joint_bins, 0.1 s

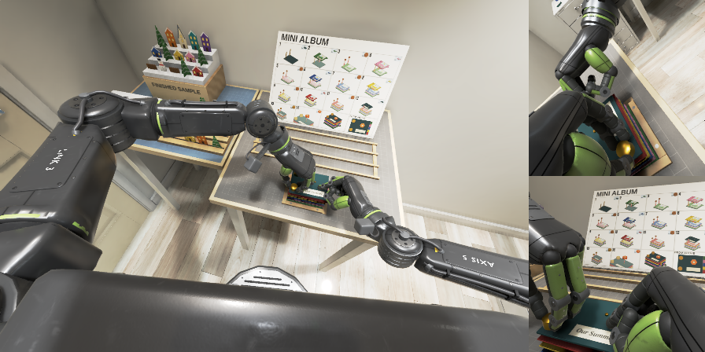R joints 28 70 -77 136 -39 -43 138, 378 -135 63, 38 65 -66, 91 -17 37, 0, tips 21 44 80, 17 51 125, 6 44 74, -10 40 66, -22 39 60. L joints 82 23 -94 100 100 -52 -33, 378 -55 75, 1 1 -100, 24 97 1, 13, tips 17 -32 124, 24 -61 125, 6 -59 125, -10 -40 59, -21 -40 54. Torso joints 390. Base. Head 5 57. Camera 90 5 546, 55 5 -83, 9 -100 0

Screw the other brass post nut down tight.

128 128 128 128 128 128 128 0 128 128 128 128 128 128 128 128 128 128 128 128 128 128 128 125 116 133 108 142 100 84 0 128 128 128 127 129 128 128 128 128 128 127 127 128 127 126 128 128 128 128 128 128
